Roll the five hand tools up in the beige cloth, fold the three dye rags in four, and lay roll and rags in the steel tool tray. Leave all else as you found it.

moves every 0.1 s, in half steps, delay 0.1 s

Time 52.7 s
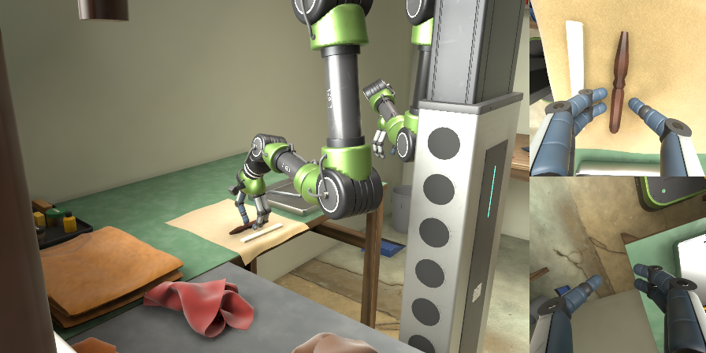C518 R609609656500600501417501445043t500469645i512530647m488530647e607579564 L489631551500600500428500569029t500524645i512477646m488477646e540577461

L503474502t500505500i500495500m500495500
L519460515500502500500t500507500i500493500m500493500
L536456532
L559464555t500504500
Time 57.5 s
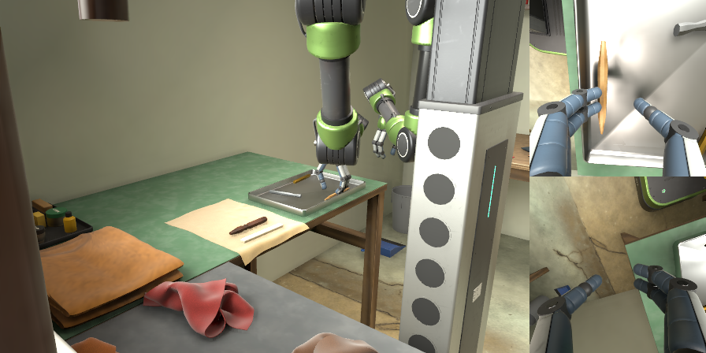C518 R610609656500600501417501445043t500469645i512530647m488530647e607579564 L554628616500600500425500566044t500531645i512470646m488470646e543568521

L491498506i500501500m500499501
L491496506m500500501
L491498506
L492498504
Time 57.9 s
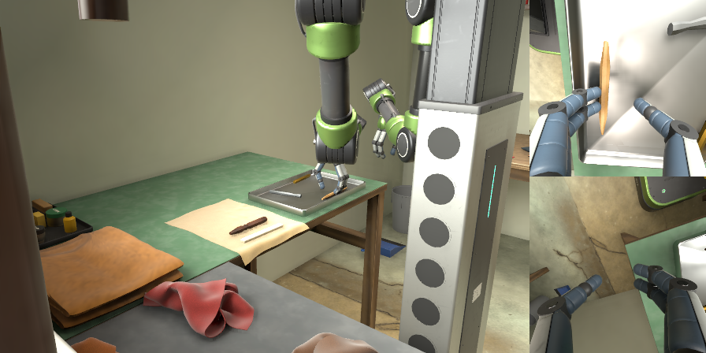C518 R610609656500600501417501445043t500469645i512530647m488530647e607579564 L553628617500600500425500566045t500531645i512469647m488469647e543568522

L493498503m500500499
hold
hold
hold
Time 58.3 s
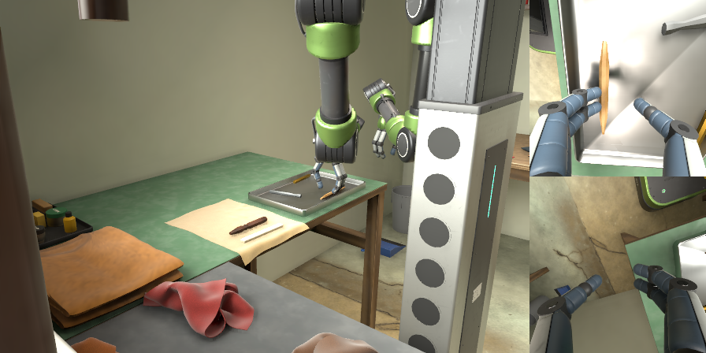C518 R610609656500600501417501445043t500469645i512530647m488530647e607579564 L552628618500600500425500566044t500531645i512469647m488470647e543568523

hold
L502500497
L503500495
L507502493
L510502490
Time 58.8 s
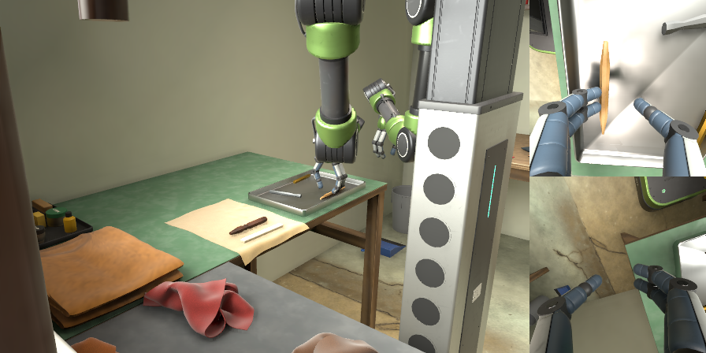C518 R610609656500600501417501445043t500469645i512530647m488530647e607579564 L552628618500600500425500566044t500531645i512469647m488470646e543568523

L510504490
L508508491503498499500
L506508495
L503508495
